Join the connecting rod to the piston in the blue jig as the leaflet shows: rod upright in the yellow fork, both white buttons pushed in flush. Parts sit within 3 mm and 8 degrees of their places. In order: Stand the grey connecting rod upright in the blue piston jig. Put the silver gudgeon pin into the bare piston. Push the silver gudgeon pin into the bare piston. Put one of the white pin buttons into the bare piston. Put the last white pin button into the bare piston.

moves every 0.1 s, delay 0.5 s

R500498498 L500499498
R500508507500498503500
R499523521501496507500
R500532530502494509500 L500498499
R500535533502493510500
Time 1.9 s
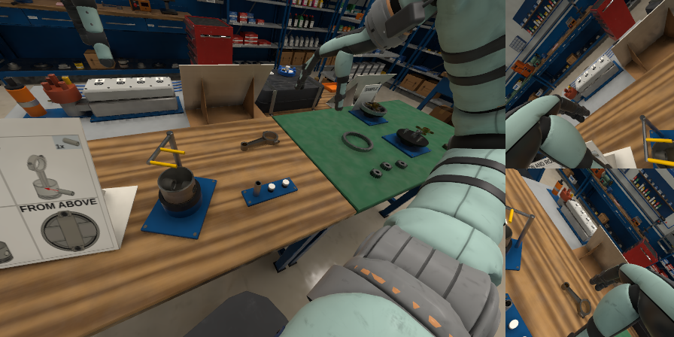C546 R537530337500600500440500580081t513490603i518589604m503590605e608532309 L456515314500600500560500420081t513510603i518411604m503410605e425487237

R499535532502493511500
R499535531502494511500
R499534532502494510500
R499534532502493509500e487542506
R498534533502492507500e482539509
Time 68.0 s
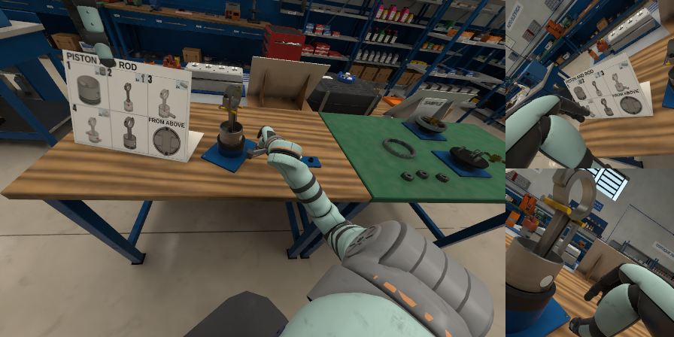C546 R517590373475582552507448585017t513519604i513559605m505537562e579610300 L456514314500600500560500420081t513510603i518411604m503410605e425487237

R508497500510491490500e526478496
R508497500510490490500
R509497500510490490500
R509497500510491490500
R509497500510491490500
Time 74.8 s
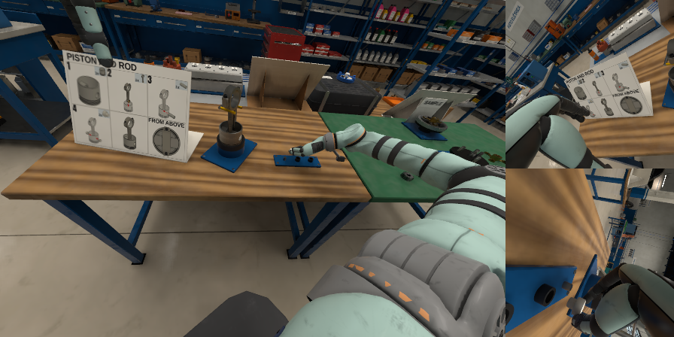C546 R550599378453560565420502440009t513524604i513555605m506537557e616549302 L456514314500600500560500420081t513510603i518411604m503410605e425488237

hold
R500497498501500500500
hold
B502498502
B509491505
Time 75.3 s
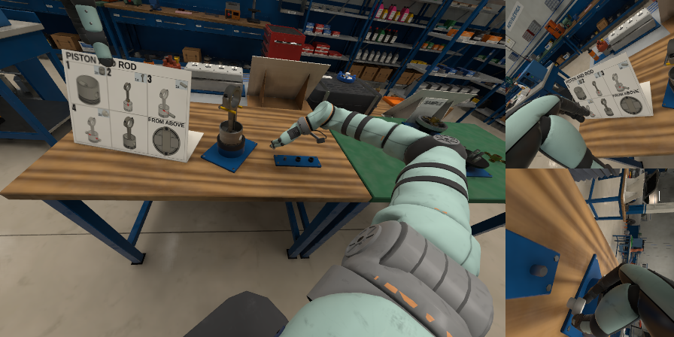C546 R534599383457576549427503432009t512524604i513555605m506537557e603548318 L456514314500600500560500420081t513510603i518411604m503410605e425487237

B517482510
B525475515
R501503504 B532468519
B538462522
B542459525
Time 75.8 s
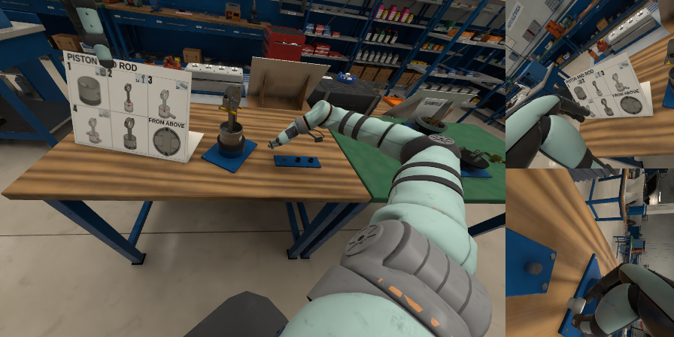C546 R532598384458576548428504431009t513524604i513555605m506537557e602549319 L456515314500600500560500420081t513510603i518411604m503410605e425488238

B544457526
B545457526
B543458525
B539461523
B534466521
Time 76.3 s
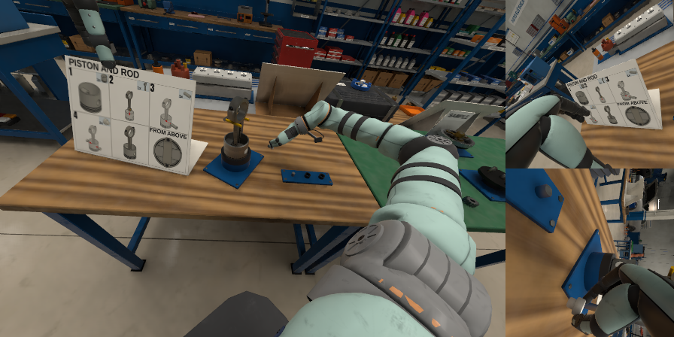C546 R532599384457576548428503431009t513524604i513555605m506537557e602549319 L456515315500600500560500420081t513510603i518411604m503410605e425488238

B528472517
B521479512
B512488507
hold
hold
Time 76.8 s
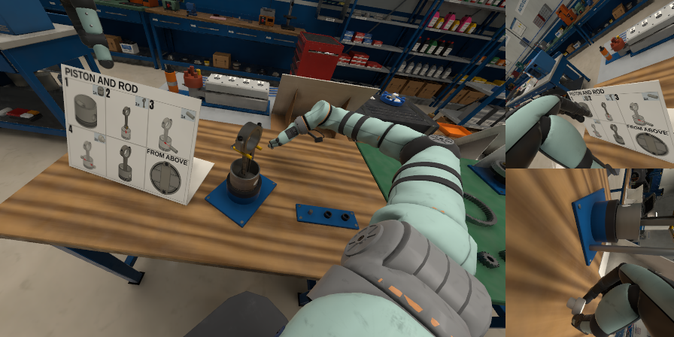C546 R532599383458577548428503431009t513524604i513555605m506537557e602548317 L456515314500600499560500420081t513510603i518411604m503410605e425487236

hold
hold
Rt501504499m500500499
hold
hold
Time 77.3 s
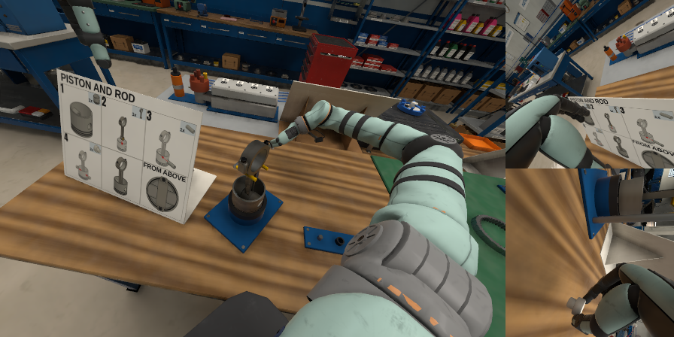C546 R532599382458577548428503431009t513524604i513555605m506537557e602548316 L456515313500600499560500420081t513510603i518411604m503410605e424487234

hold
hold
hold
R490497489494499495500
R481496479488497491500
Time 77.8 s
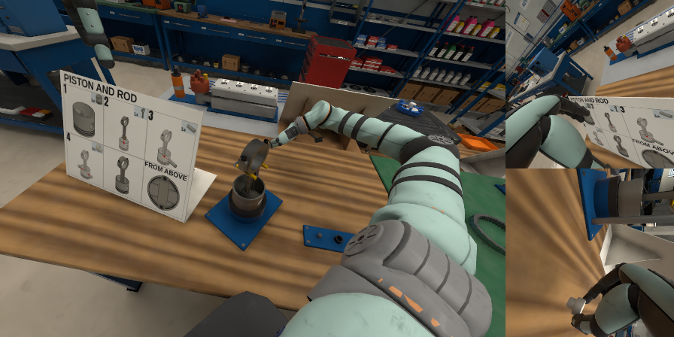C546 R532599383457577548428503431009t513524604i513554605m506537557e602549318 L456515314500600499560500420081t513510603i518411604m503410605e425488237

R477494476486496490500
R477494475486497489500
R477494475486497489500
R477495476486496490500
R478495476486496490500
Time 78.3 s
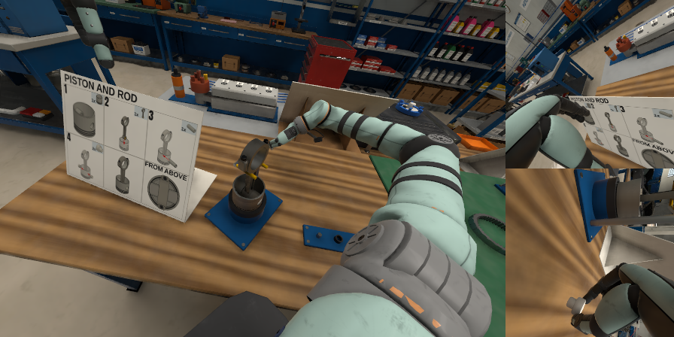C546 R530599381460580545428503430009t513524604i513554605m506537556e601548319 L456515314500600500560500420081t513510603i518411604m503410605e425488237

R478495476486497490500
R478495476486497490500
R479495476486496490500
R479494477486496490500
R479494477485497490500
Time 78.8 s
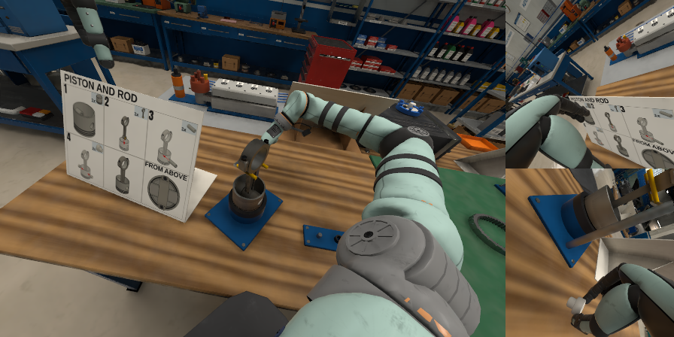C546 R518597368475595519433498426009t513524604i513554605m506537556e592550326 L456515314500600500560500420081t513510603i518411604m503410605e425487237

R480495476485497490500
R480495476486497490500
R480494476486497490500
R480494476486496491500
R481495476486496491500
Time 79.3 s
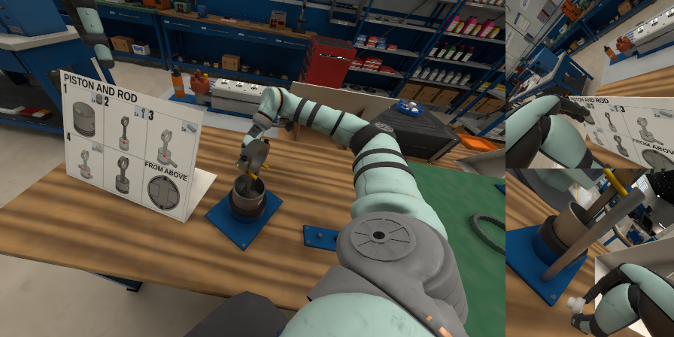C546 R507595354495599491437490423009t513524604i513554605m506537556e579553334 L456515314500600500560500420081t513510603i518411604m503410605e425487237

R483495477486497491500
R493496479490498493500
R504497482495499497500
R506498489498500499500
hold
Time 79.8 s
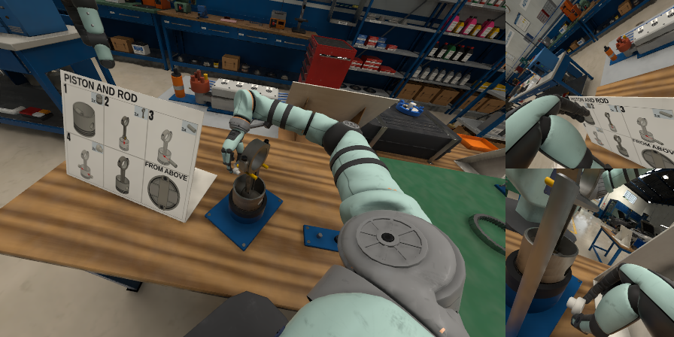C546 R496593341515592464439480423009t513524604i513554605m506537556e564557338 L456515314500600500560500420081t513510603i518411604m503410605e425487237

hold
hold
hold
hold
R503498496
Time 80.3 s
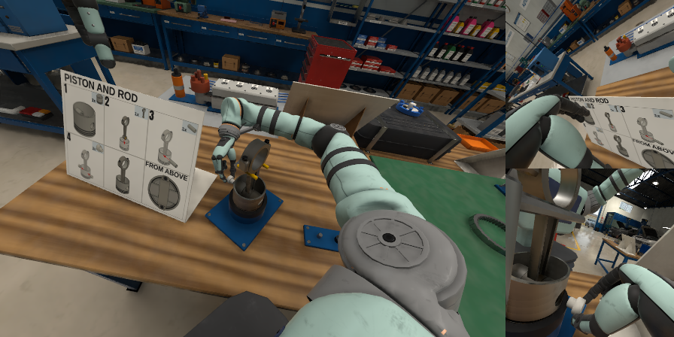C546 R494592331526583451440475424009t513524604i513554605m506537556e559560339 L456515314500600500560500420081t513510603i518411604m503410605e425487237

R506499494
R506499494501499500500
R505498494
R505498494
R504498495
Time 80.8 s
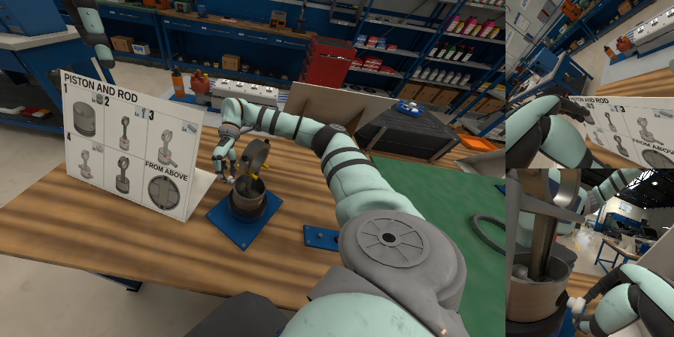C546 R494592331526583451439475425009t513524604i513554605m506537556e559560339 L456515314500600500560500420081t513510603i518411604m503410605e425487237

R504498495
R504498496
R503499496
R502499496
R503498496
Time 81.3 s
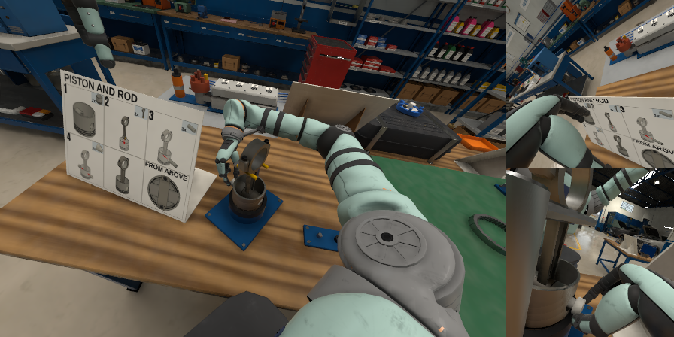C546 R497592329527584452440475424009t513524604i513554605m506537556e563559338 L456515314500600500560500420081t513510603i518411604m503410605e425487237

R503498496
hold
Rt500504499i500496499
hold
Rm500500501
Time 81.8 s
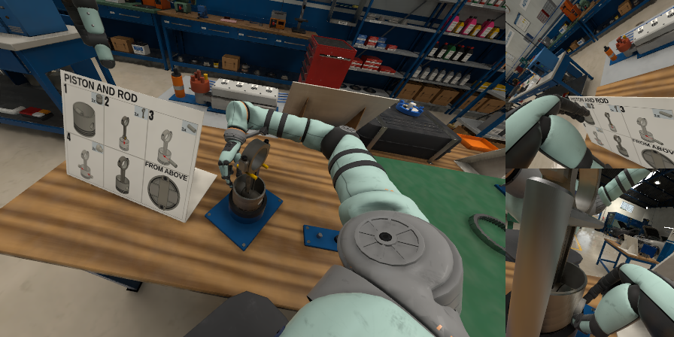C546 R499592327527584452440475424009t513524604i513554605m506537556e565559338 L456515314500600500560500420081t513510603i518411604m503410605e425487237

hold
hold
R500499498
R500500498
hold
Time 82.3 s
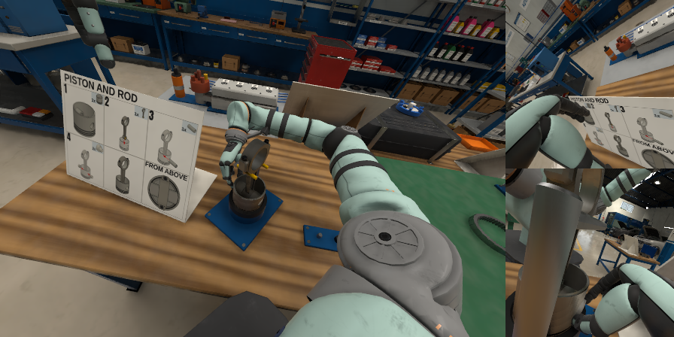C546 R500592326527584452440475424009t512524604i513554605m506537557e566559338 L456515314500600500560500420081t513510603i518411604m503410605e425487237

hold
R501499498
R501499497
R502499497
R502499497
Ri501495499
hold
Rm500500499
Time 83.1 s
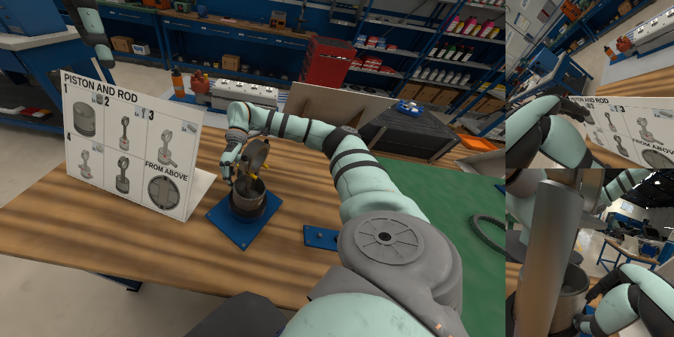C546 R500592326527583452440475424009t512524604i513555605m506537557e566559338 L456515314500600500560500420081t513510603i518411604m503410605e425487237

hold
R500498498
hold
hold
hold
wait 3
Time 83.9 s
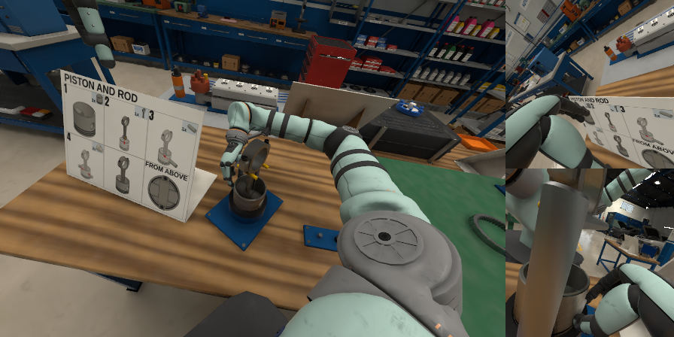C546 R500592326527583452440475424009t512524604i513555605m506537556e567559337 L456515314500600500560500420081t513510603i518411604m503410605e426487237

hold
Rt501504500
Rt500502500i500498500
Rt500500499i500501500
Rt500499500
Rt500498500i500502500
Rt500497500i500503500
Rt500496500i500504500
Ri500504500
Ri500503500
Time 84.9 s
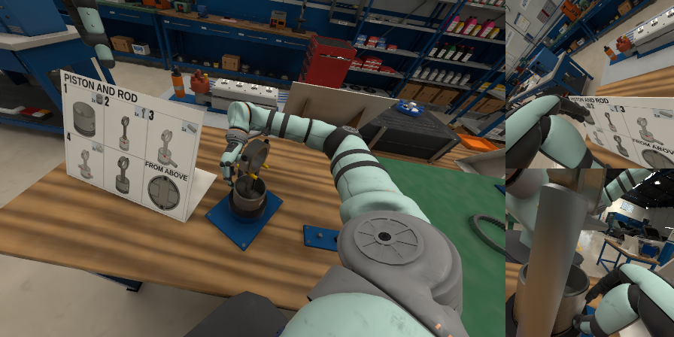C546 R500592326527583452440475424010t512523604i513555606m506537556e567559337 L456515314500600500560500420081t513510603i518411604m503410605e425487237

Rt501500500
Rt501500500m500500502
Rm500500504
Rm500500503
hold
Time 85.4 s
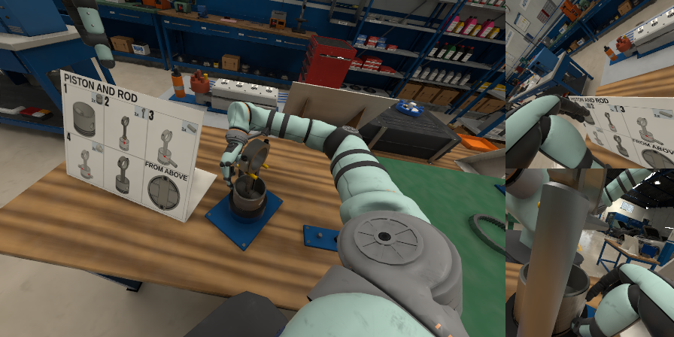C546 R500592326527583452440475424016t512519604i513560605m506537556e567559337 L456515314500600500560500420081t513510603i518411604m503410605e425487237

hold
R496499502
R494499505
R501500508m500500502
R509502510t500499500
R509500505
R505499498m499500502
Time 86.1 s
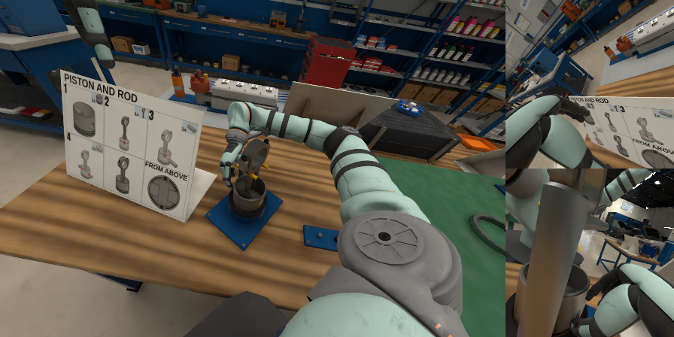C546 R500592326527583452440475424017t512519604i513561605m506537559e567559337 L456515314500600500560500420081t513510603i518411604m503410605e425487237

R503498496
R502498496
hold
hold
hold
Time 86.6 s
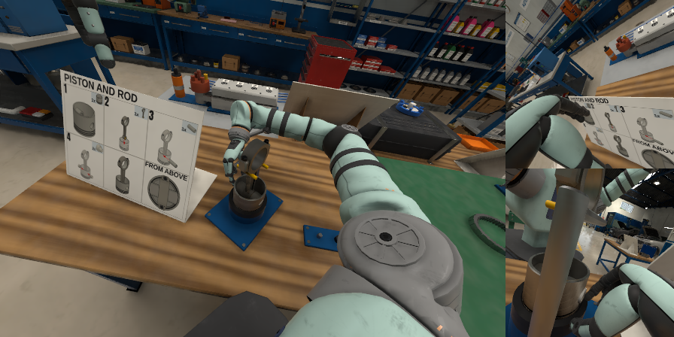C546 R502593330526583452440475424017t512519604i513561605m506536561e566559338 L456515314500600500560500420081t513510603i518411604m503410605e425487237

R486498510
R473498520
R479498514
R492499504
hold
hold
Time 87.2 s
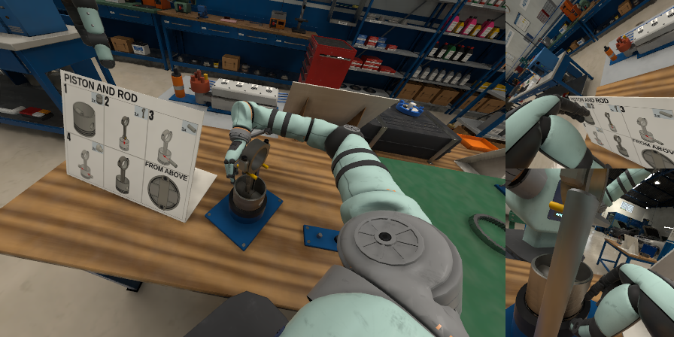C546 R502593330527583452440475424017t512518604i513561605m505536562e567558337 L456515314500600500560500420081t513510603i518411604m503410605e425487237

hold
hold
R505494509506501504500t500494500i500506500
R510490519511503508500t500488500i500511500
R513488522513504509500t501485500i500514500
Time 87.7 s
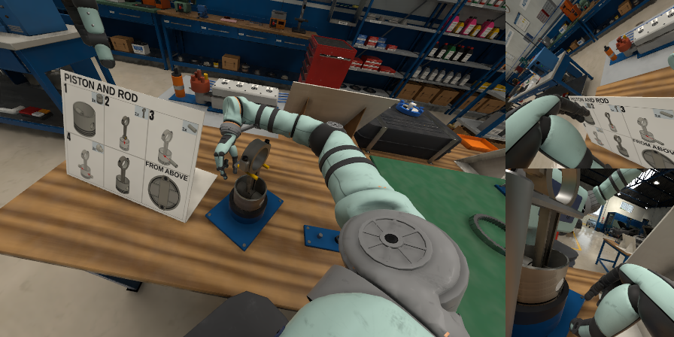C546 R495593336527583452440475424018t512518604i513561605m505536562e557558339 L456515314500600500560500420081t513510603i518411604m503410605e426487237

R513488522514503509500
R513489522514503509500t500494500
R514489522513504509500
R519487523513503509500
R525485524513503509500
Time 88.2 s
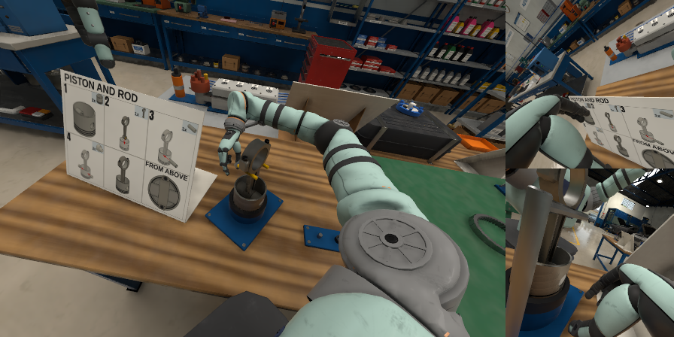C546 R497591341520589458440478423024t512514604i513565605m505536563e561556339 L456515314500600500560500420081t513510603i518411604m503410605e426487237

R532485522511503508500
R538484519509502506500
R541484517508502504500
R539485514506501503500
R523490507503500502500
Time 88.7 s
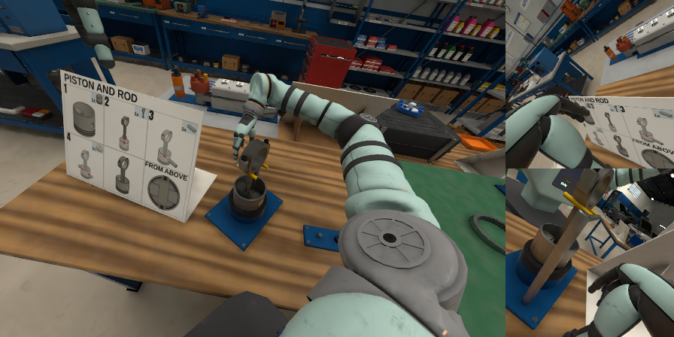C546 R505586355501598482438487423040t513503604i513575605m505536563e572549337 L456515314500600500560500420081t513510603i518411604m503410605e425487237

R506496502
hold
R499498498
hold
hold
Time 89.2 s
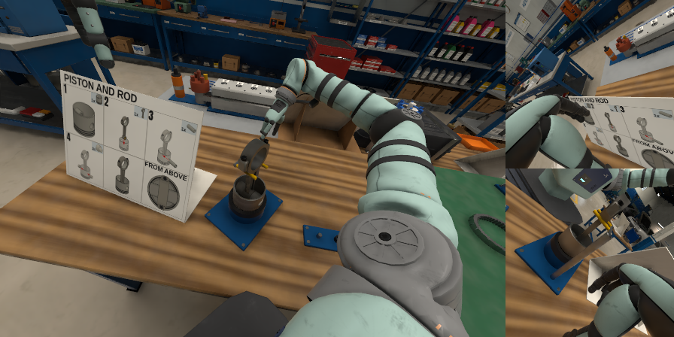C546 R525578367489599499436492424040t513503604i513575605m505536563e586541330 L456515314500600500560500420081t513510603i518411604m503410605e425487237

hold
hold
hold
hold
hold
